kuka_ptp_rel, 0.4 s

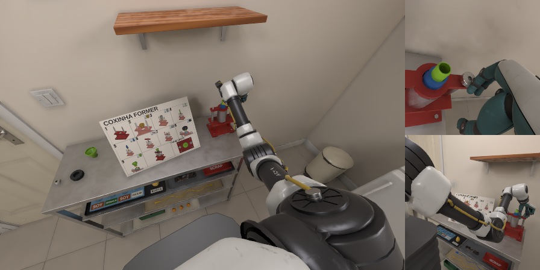R joints 37 27 77 3 -85 31, 561 -497 202, -1 -1 -100, 75 -66 0, 42, tips 15 17 124, 21 71 125, 6 76 125, -10 40 66, -21 39 60. Torso joints 447. Base. Head -27 48. Camera 57 -42 698, 60 -30 -74, -45 -89 0

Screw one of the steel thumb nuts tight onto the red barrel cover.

PTP_REL {A1 1.29, A2 -1.45, A3 -1.78, A4 -1.47, A5 0.56, A6 -0.19}
GRIP(51.0)
SET_index({index_x 2.7, index_y 4.0, index_z -0.1})
SET_base({forward 0.0, left 0.0, turn_left 0.07})
